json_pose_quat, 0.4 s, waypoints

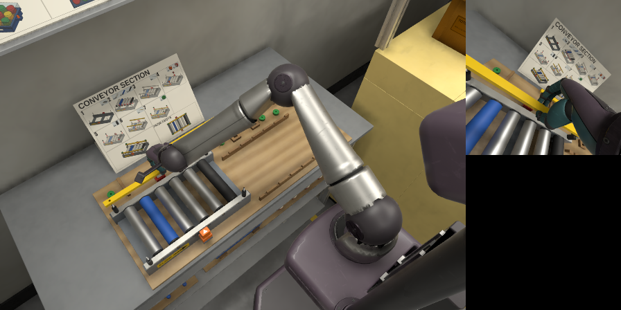R 627 259 167, 5 0 -100, 100 1 5, 13, tips 15 33 124, 23 60 125, 7 60 125, -10 42 56, -22 42 51. Base. Camera 8 420 1130, 44 -33 -83, -61 -79 -1
{"arm": {"position": [0.627, 0.259, 0.167], "rotation": [0.020, 0.702, 0.711, 0.019], "gripper": 0.013, "thumb": [0.015, 0.033, 0.124], "index": [0.023, 0.060, 0.125], "middle": [0.007, 0.060, 0.125], "ring": [-0.010, 0.042, 0.056], "little": [-0.022, 0.042, 0.051]}, "base": [0.000, 0.000, 0.000]}

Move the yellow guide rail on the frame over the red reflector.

{"arm": {"position": [0.632, 0.258, 0.162], "rotation": [0.021, 0.697, 0.716, 0.022], "gripper": 0.000, "thumb": [0.018, 0.054, 0.116], "index": [0.022, 0.049, 0.121], "middle": [0.006, 0.052, 0.121], "ring": [-0.011, 0.043, 0.056], "little": [-0.021, 0.040, 0.052]}}
